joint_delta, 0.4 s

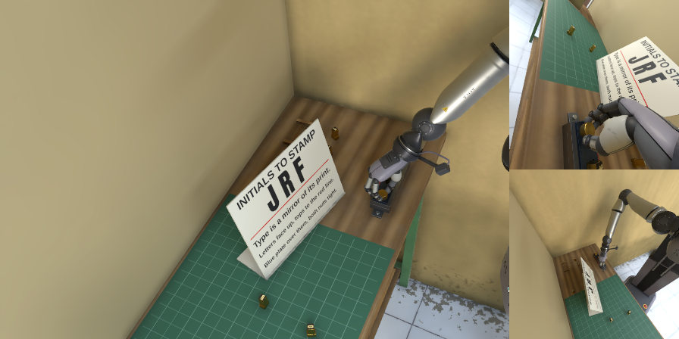R joints 40 109 89 120 121 5 130, 294 -358 46, -1 0 -100, 92 40 -1, 12, tips 7 27 104, 21 51 105, 5 54 105, -8 36 47. Torso joints 829. Base. Camera 325 428 1023, 22 -64 -74, -98 -18 -13

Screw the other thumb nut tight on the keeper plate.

R379507593513485445570488t513529487i497487495m500486493r500501499 B500500500
